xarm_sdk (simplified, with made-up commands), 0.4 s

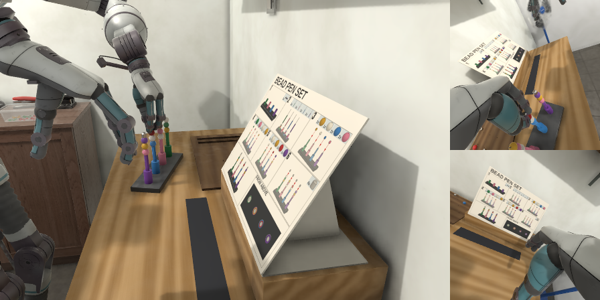R 488 -349 288, 0 0 -100, 100 0 0, 119, tips 21 -14 152, 30 130 154, 6 130 155. L 479 140 175, 0 1 -100, -69 72 1, 0, tips 21 -48 152, 34 -70 154, 9 -64 153. Base. Camera 720 -845 482, -1 93 -37, 100 1 -1
right.set_servo_cartesian([488.5, -348.5, 288.0, -179.8, 0.2, 89.9])
right.set_gripper_position(850)
right.move_thumb(21.3, -13.6, 151.9)
right.move_index(29.9, 129.6, 153.6)
right.move_middle(5.7, 130.3, 154.5)
left.set_servo_cartesian([479.3, 140.3, 174.6, 179.2, 0.4, -136.3])
left.set_gripper_position(0)
left.move_thumb(20.8, -47.7, 152.3)
left.move_index(33.8, -69.5, 154.4)
left.move_middle(8.5, -64.0, 152.7)
base.move(0.0, 0.0, 0.0)

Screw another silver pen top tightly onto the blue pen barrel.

right.set_servo_cartesian([488.7, -348.5, 288.4, -179.8, 0.2, 89.9])
right.move_thumb(21.2, -13.5, 151.9)
right.move_index(30.0, 129.5, 153.6)
left.set_servo_cartesian([482.0, 141.7, 175.8, 179.6, -0.3, -161.5])
left.move_thumb(22.4, -56.7, 149.5)
left.move_index(32.0, -62.6, 151.9)
left.move_middle(8.5, -62.5, 153.0)
base.move(0.1, 0.1, 0.0)
